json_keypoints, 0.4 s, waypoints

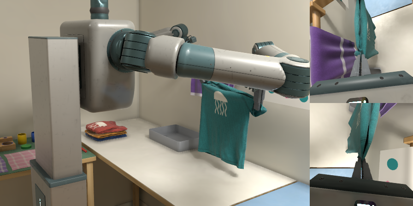R 662 -198 336, 34 32 -88, 94 -6 35, 4. L 661 140 406, 35 -33 -88, -94 -5 -35, 4. Base. Camera -462 -1117 631, 54 81 -20, 83 -55 1
{"right": {"points": [620.3, -237.0, 441.4, 650.3, -197.8, 331.4, 673.0, -199.2, 339.8]}, "left": {"points": [619.4, 179.0, 511.2, 649.6, 139.0, 401.5, 672.3, 140.3, 409.9]}, "base": [0.0, 0.0, 0.000]}

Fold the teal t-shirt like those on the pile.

{"right": {"points": [637.6, -234.3, 410.6, 675.8, -197.7, 302.2, 696.9, -199.3, 311.6]}, "left": {"points": [638.5, 174.9, 481.5, 675.1, 138.4, 372.5, 698.2, 139.9, 382.7]}, "base": [0.0, 0.5, 0.000]}
